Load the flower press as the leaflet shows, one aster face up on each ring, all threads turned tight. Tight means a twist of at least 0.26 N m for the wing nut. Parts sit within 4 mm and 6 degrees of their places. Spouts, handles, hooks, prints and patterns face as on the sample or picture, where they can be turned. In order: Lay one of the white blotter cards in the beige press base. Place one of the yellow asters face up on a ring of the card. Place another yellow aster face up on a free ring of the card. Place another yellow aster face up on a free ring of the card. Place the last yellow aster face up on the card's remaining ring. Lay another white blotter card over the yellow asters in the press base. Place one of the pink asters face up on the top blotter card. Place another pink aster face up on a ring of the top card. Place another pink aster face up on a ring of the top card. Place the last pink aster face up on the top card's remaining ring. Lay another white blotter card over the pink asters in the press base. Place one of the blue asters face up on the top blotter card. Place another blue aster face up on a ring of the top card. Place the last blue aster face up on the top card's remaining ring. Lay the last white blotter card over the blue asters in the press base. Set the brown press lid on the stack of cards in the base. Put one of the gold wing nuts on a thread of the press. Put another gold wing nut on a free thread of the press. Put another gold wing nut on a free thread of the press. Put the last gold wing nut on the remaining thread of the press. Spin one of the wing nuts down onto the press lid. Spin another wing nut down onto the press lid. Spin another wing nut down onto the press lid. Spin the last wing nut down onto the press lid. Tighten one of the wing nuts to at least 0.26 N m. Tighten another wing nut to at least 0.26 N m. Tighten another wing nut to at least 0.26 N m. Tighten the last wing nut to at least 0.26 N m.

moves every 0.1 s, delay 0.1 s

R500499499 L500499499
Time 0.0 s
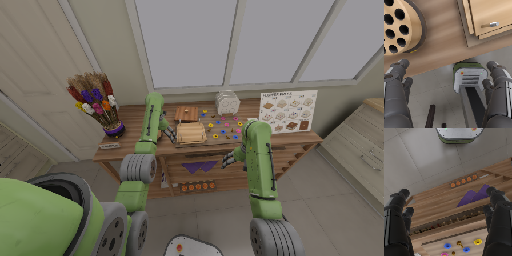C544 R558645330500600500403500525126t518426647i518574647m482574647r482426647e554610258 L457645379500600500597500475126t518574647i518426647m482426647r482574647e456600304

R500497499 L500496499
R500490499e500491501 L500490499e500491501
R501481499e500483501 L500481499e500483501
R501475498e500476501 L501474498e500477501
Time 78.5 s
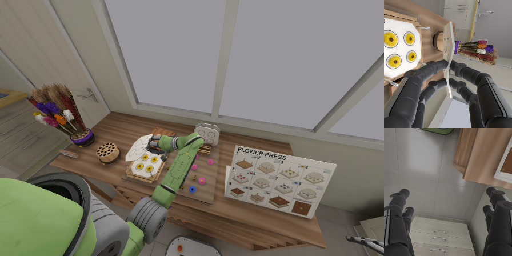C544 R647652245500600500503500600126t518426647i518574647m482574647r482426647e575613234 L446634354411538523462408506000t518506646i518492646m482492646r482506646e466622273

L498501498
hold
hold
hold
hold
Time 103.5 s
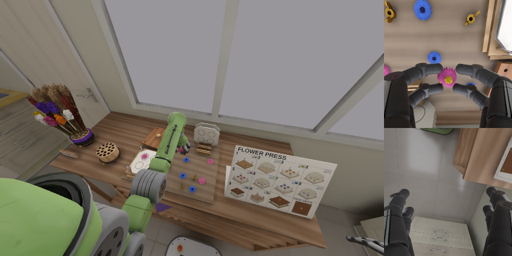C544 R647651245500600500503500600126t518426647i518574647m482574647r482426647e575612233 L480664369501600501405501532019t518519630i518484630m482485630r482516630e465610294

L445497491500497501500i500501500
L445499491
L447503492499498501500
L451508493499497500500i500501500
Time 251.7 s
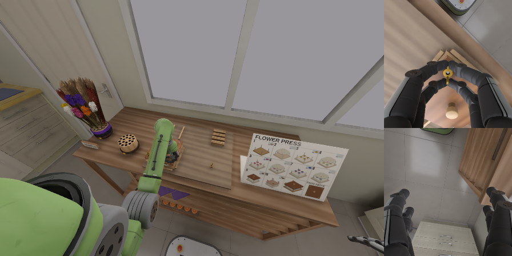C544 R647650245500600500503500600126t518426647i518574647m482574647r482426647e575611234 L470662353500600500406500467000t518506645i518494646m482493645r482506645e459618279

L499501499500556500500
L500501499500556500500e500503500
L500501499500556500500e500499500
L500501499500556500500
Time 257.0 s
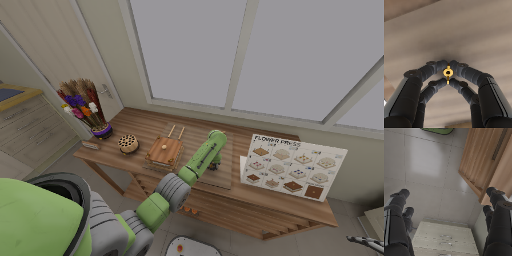C544 R647651245500600500503500600126t518426647i518574647m482574647r482426647e574612233 L531681353500600500416500554001t518509647i518492647m482492647r482509647e484618292

Lt500481489i500528483m500527483r500472483
Lt500470480i500541469m500541467r500459468
Lt500469479i500542466m500543464r500457465
L498496500m500542465r500458466
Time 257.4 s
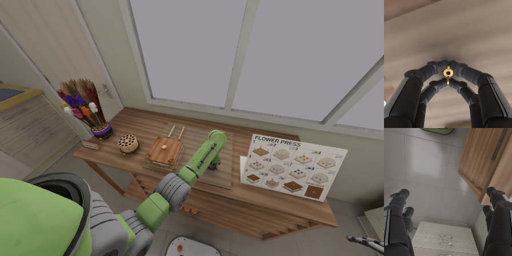C544 R647651245500600500503500600126t518426647i518574647m482574647r482426647e574612233 L531681353500600500416500554000t518507645i518494645m482494646r482507646e484618292

L496493501500499499500
L490490506501495500500
L482487512501491500500
L472485520500486500500
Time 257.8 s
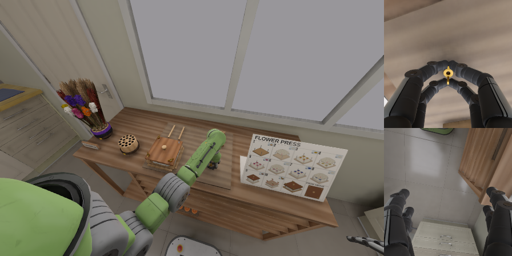C544 R647651245500600500503500600126t518426647i518574647m482574647r482426647e574612233 L529679354500600500414500552000t518507645i518494645m482494646r482507645e483617292

L465484525499482500500
L460485529500479500500
L458485531500478500500
L458486531500478500500
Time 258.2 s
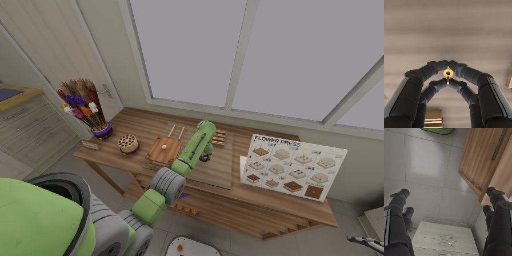C544 R647651245500600500503500600126t518426647i518574647m482574647r482426647e574612233 L516673364500600500405500530000t518507645i518494645m482494646r482507645e479613297

L459484530500479500500
L459484529500479501500
L458482530501478501500
L458481531501478500500
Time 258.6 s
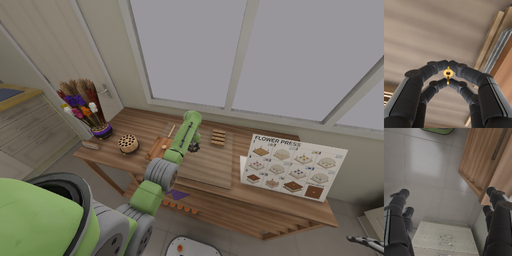C544 R647651245500600500503500600126t518426647i518574647m482574647r482426647e575612233 L500667377500600499400500499000t518507645i518494645m482494646r482507645e473608305

L459481530501479500500e486486524
L463483527500481500500
L468486522500483500500
L477488516501488500500
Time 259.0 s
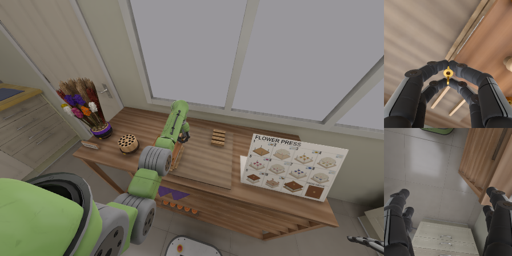C544 R647650245500600500503500600126t518426647i518574647m482574647r482426647e575611233 L483659389500600499405500469000t518507645i518494645m482494646r482507645e468601314

L485493509501492501500
L493496503e498499505
L498498500e499502502
Le500502501
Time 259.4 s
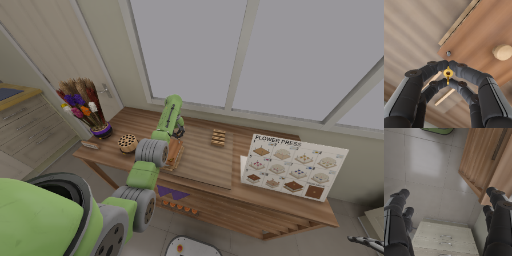C544 R647650245500600500503500600126t518426647i518574647m482574647r482426647e575611233 L476656394500600500410500457000t518507645i518494645m482494646r482507645e465597318

hold
hold
hold
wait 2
L500500499
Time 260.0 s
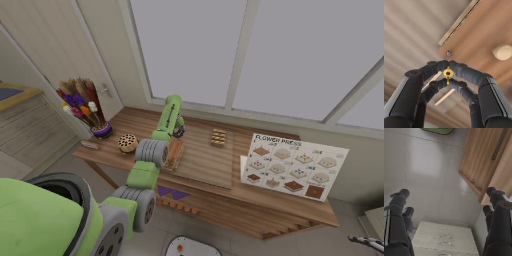C544 R647649245500600500503500600126t518426647i518574647m482574647r482426647e575611233 L477656394500600500410500457000t518507645i518494645m482494646r482507645e465597318

hold
hold
hold
L500500496
L501500494
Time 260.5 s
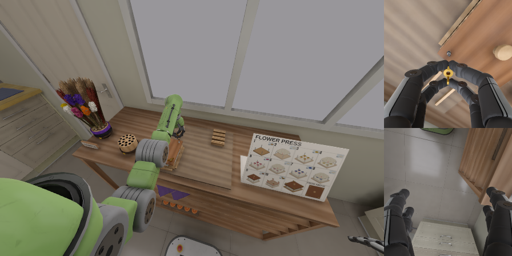C544 R647649245500600500503500600126t518426647i518574647m482574647r482426647e575611233 L477656394500600500410500457000t518507645i518494645m482494646r482507645e465597318

L503502490
L504503488500500499500
L504506487
L504506489
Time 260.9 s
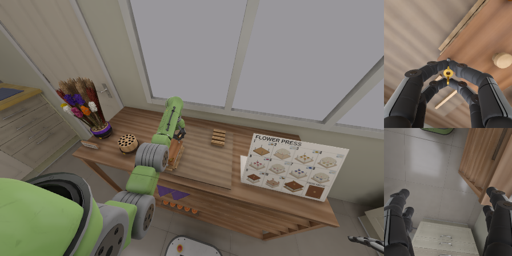C544 R647649245500600500503500600126t518426647i518574647m482574647r482426647e575611233 L478657391501600500410501457000t518507645i518494645m482494646r482507645e465599315

L502507492
L500508496
L499507499
L499506499
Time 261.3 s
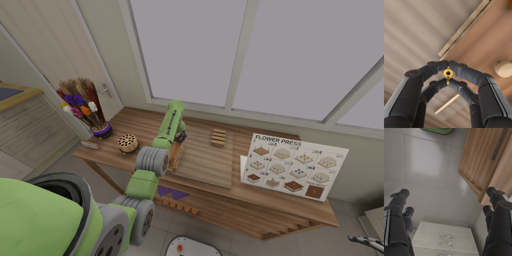C544 R647649245500600500503500600126t518426647i518574647m482574647r482426647e575611233 L479660388500600500410501457000t518507645i518494645m482494646r482507645e466602312

L499504499
L499502499
hold
hold
L499500499500522500500
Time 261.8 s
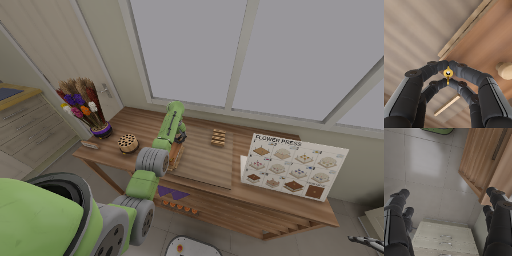C544 R647649245500600500503500600126t518426647i518574647m482574647r482426647e575611233 L479662388501600500410501457000t518507645i518494645m482494646r482507645e466603312

L499500499500544500500
L499500499500554500500
L499500499500554500500
L500500499500555500500
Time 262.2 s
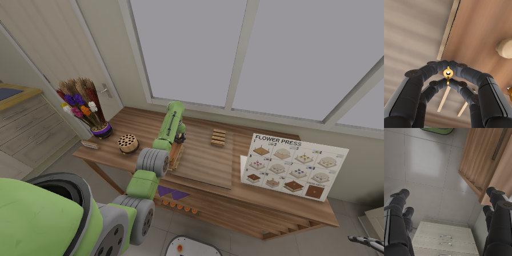C544 R647649245500600500503500600126t518426647i518574647m482574647r482426647e575611233 L479662388501600500400501505000t518507645i518494645m482494646r482507645e466604313

L500500499501555500500
L500500499501555500500
L500500499501552500500t500477486i500533477m500534476r500466476
L500500500500534500500t500492496i500513494m500513494r500487494
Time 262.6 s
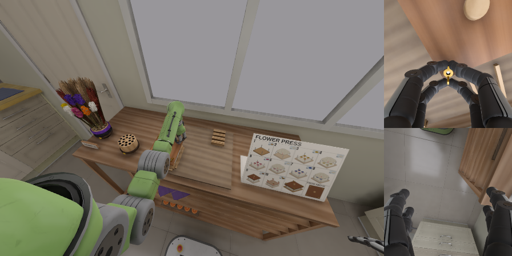C544 R647649245500600500503500600126t518426647i518574647m482574647r482426647e575611233 L479662388500600500432500574000t518507645i518494645m482494645r482507645e466608313

Lt500501500i500500501m500500501r500500501
Lt500501500i500499500m500499500r500501500
Lt500502500i500499500m500499500r500501500
Lt500502500i500499499m500499499r500501499
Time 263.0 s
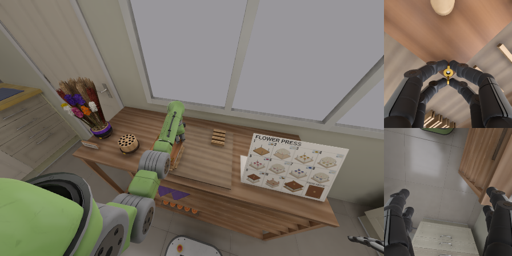C544 R647649245500600500503500600126t518426647i518574647m482574647r482426647e575611233 L479662389500600500458500591000t518509645i518493646m482493647r482509646e466609313

Lt500503499i500498499m500498499r500502499
L499500499i500498499m500498499r500503499
Lt500499500r500502500
Lt500500501i500497501m500496501r500502501
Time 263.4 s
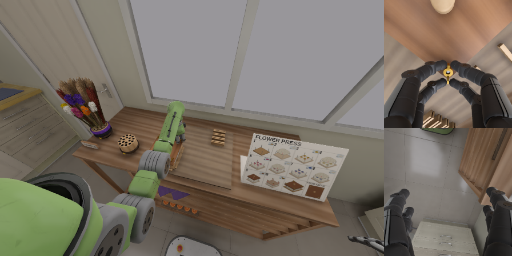C544 R647649245500600500503500600126t518426647i518574647m482574647r482426647e575611233 L479662388500600500457500590006t518512645i518490645m482490646r482511645e466609313

Lt500501501i500497501r500502501
L499495499t500503501i500497501m500497501r500502501
L499491499
L499486499i500498501m500499500
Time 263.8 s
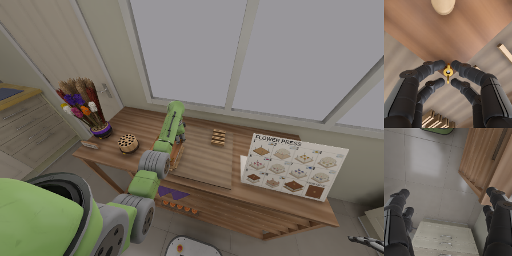C544 R647649245500600500503500600126t518426647i518574647m482574647r482426647e575611233 L479661388500600500457500590010t518513646i518487646m482487646r482513646e466609313

L499484499m500499500r500501500
L499485499
L499488499
L499493499
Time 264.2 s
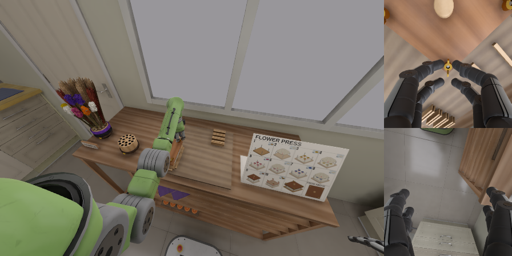C544 R647649245500600500503500600126t518426647i518574647m482574647r482426647e575611233 L479655388500600500457500590012t518514646i518486647m482486646r482514646e466606313

hold
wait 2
Lt500498501i500500501m500500501r500500501
Lt500485501i500505501m500501504r500500504
Lt500464496i500504506m500504506r500496506
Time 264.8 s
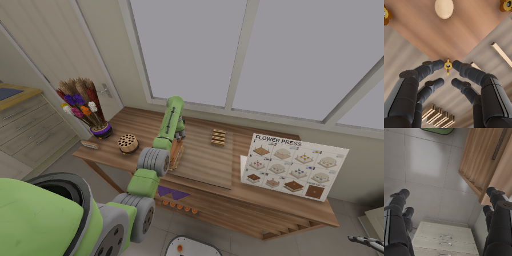C544 R647649245500600500503500600126t518426647i518574647m482574647r482426647e575611233 L479654388500600500457500590012t518514646i518486647m482486647r482515647e466605313

Lt500452486i500504508m500505507r500495507
Li500504506m500505505r500494505
Li500511501
Lt500480485i500517499r500497501
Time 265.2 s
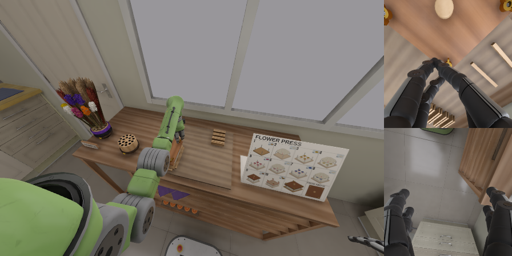C544 R647649245500600500503500600126t518426647i518574647m482574647r482426647e575611233 L479654388500600500457500590000t518481646i518472657m482488655r482513655e466605313

Lt499487491i500511499m500503499r500498499
Lt495493494i500523491m500508492r500490491
Lt488506498i500523475m500505476r500495476
Lt485516500i500517457m500498460r500502460
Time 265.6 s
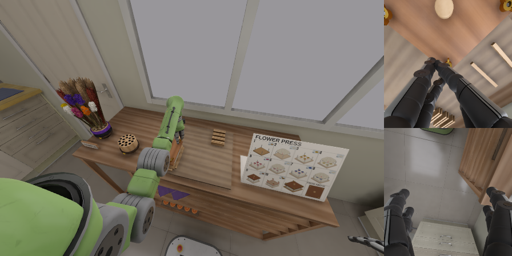C544 R647649245500600500503500600126t518426647i518574647m482574647r482426647e575611233 L479654388500600500457500590000t517482646i518472658m482493654r482507654e466605314

Lt488515499i500511459m500496463r500504463
Lr500504476
Lt497508500i500496488m500496488r500504488
Lt498505501
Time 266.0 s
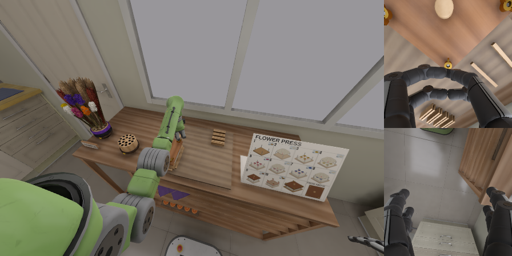C544 R647649245500600500503500600126t518426647i518574647m482574647r482426647e575611233 L479654388500600500457500590000t502497645i518489615m482491614r482508614e466605314

Lt498503501i500500496
L500500499501501501500
L502500498503501503500t500499500m500500499
L504501497507501507500t500500501i500501499
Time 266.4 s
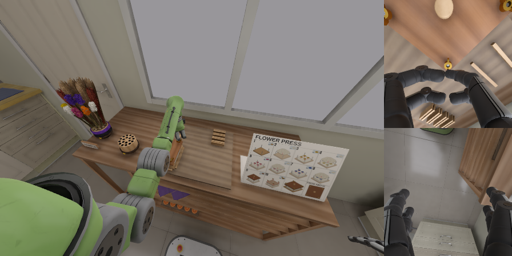C544 R647649245500600500503500600126t518426647i518574647m482574647r482426647e575611233 L479654388500600500457500590000t500502646i518488610m482489609r482511609e466605313

L507501495511501512500
L509502494514502515500t500499500i500501499
L511502494516502517500
L509502495514502515500
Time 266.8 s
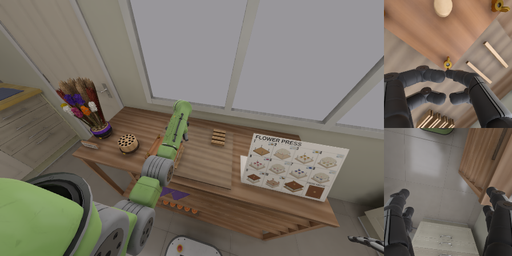C544 R647649245500600500503500600126t518426647i518574647m482574647r482426647e575611233 L482655388485598514461481590000t500501647i518488609m482489608r482511609e471612306

L506501497509501511500
L502501499505501506500
hold
hold
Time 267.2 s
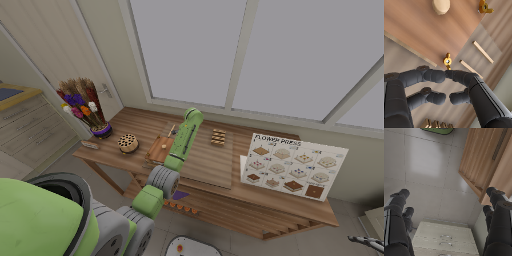C544 R647650245500600500503500600126t518426647i518574647m482574647r482426647e575611233 L484655387470591528467462586000t500500647i518489608m482489608r482511609e474618300

hold
hold
hold
L495500504
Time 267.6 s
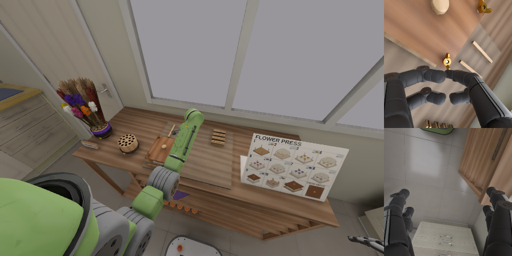C544 R647649245500600500503500600126t518426647i518574647m482574647r482426647e575611233 L484656387470591529467462586000t500500647i518489608m482489608r482511609e475618300

L491502509500499500500
L488507514
L488512514
L491512509
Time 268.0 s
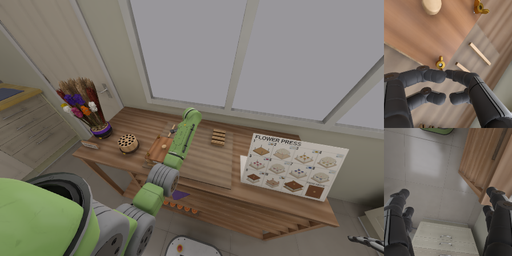C544 R647650245500600500503500600126t518426647i518574647m482574647r482426647e575611233 L481657391469591528467462586000t500500647i518489608m482489608r482511609e474617303

L497509502501500500500
L504504497
L509501494
L510500491
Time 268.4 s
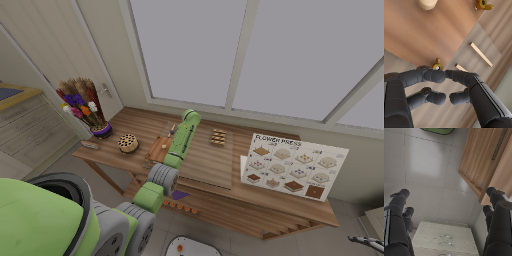C544 R647649245500600500503500600126t518426647i518574647m482574647r482426647e575611233 L481661392469591529467461586000t500500647i518489608m482489608r482511609e474618303

L508500490
L505500488
L503500487
L499500486t500497499
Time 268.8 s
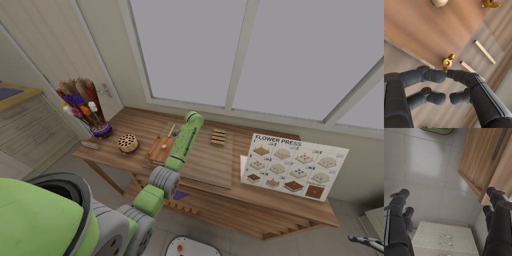C544 R647649245500600500503500600126t518426647i518574647m482574647r482426647e575611233 L484661388469591529467461586000t500503647i518489608m482489608r482511609e475619301

L495499486t500496499
L491499488t501495499
L488499491
L486500495t501496499
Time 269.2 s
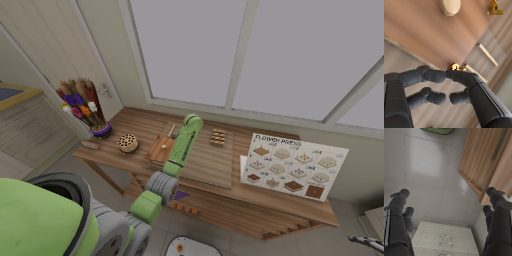C544 R647650245500600500503500600126t518426647i518574647m482574647r482426647e575611233 L482661384469591529467461586000t500500647i518489608m482489608r482511609e473622296

L485501499
L486500503
L487500506
L490500509
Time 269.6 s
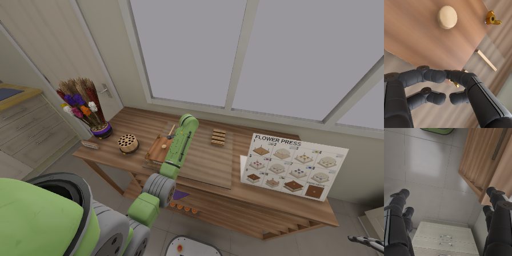C544 R647650245500600500503500600126t518426647i518574647m482574647r482426647e575611233 L478661384469591529467461586000t500496646i518489608m482489608r482511609e471623295

L493500510t501502501
L496500512
L499500512t501504501
L504499512t500505502
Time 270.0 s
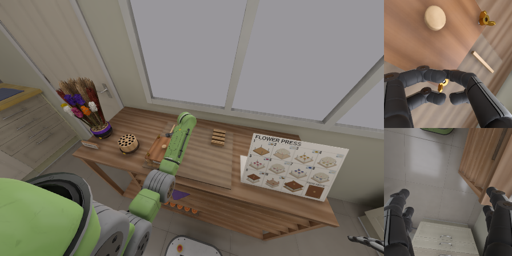C544 R647650245500600500503500600126t518426647i518574647m482574647r482426647e575611233 L475661388469591529467462586000t501495645i518489608m482489608r482511609e470621299

L508499510t499506502
L510499507t499506502
L511499503t498506502
L512500500
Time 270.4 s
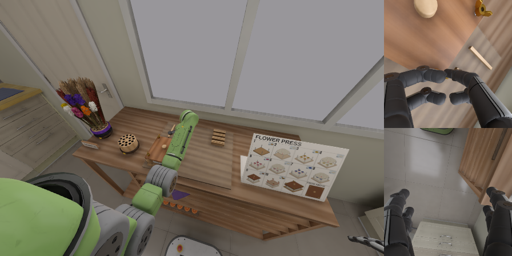C544 R647649245500600500503500600126t518426647i518574647m482574647r482426647e575611233 L478661392469591529467462586000t501500647i518489608m482489608r482511609e472619302

L513499497
L511499493
L508499489t499499499
L505500487t499497498
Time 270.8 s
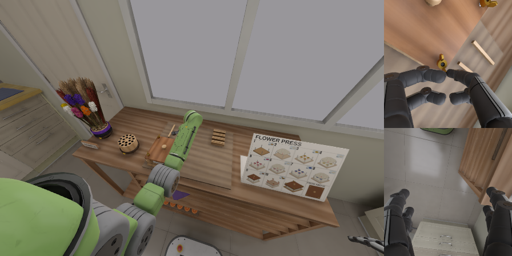C544 R647649245500600500503500600126t518426647i518574647m482574647r482426647e575611233 L483661391469591529467461586000t500505649i518489608m482489608r482511609e474618302

L502500486
L498499486
L494499487
L491500489t501495498
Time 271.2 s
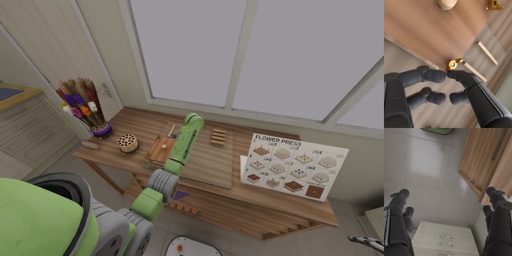C544 R647649245500600500503500600126t518426647i518574647m482574647r482426647e575611233 L484661386469591529467461586000t499505648i518489608m482489608r482511609e474620298

L488500491t501494498
L486500495
L485500499t501498499
L486500503t501499499
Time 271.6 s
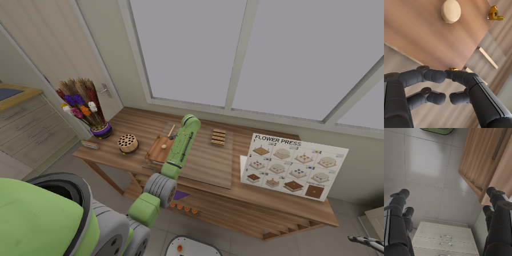C544 R647650245500600500503500600126t518426647i518574647m482574647r482426647e574611233 L480661383469591529467461586000t500499646i518489608m482489608r482511609e471622295

L487500506t501501500
L489500509
L493500511t500501501
L497500512
